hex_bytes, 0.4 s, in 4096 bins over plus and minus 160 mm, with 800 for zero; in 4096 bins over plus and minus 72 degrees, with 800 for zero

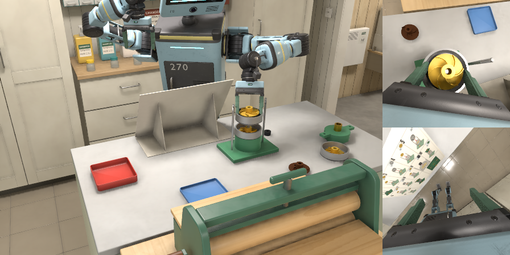R -233 396 1589, 0 100 0, -98 0 18, 110. L 225 614 1355, -4 87 -50, -100 -1 5, 83. Base. Camera 794, -1 45 89, 100 2 0

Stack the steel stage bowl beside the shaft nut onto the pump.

80080080080080080000076180191480080080029E800800800
